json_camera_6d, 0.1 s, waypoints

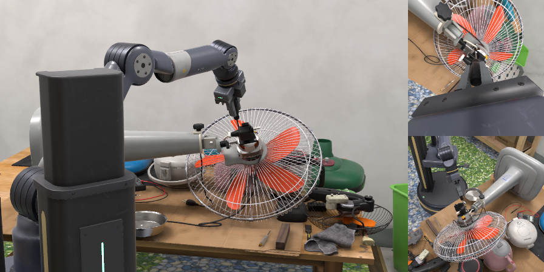R 95 -82 1787, 20 65 73, 47 -72 51, 21. Camera 683, 1 -98 -22
{"arm": {"position": [0.095, -0.082, 1.787], "rotation": [-0.861, -0.242, 0.447, 0.468, -0.719, 0.514], "gripper": 0.021}}

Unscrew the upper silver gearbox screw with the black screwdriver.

{"arm": {"position": [0.095, -0.079, 1.790], "rotation": [-0.871, 0.460, -0.173, -0.451, -0.609, 0.653], "gripper": 0.000}}
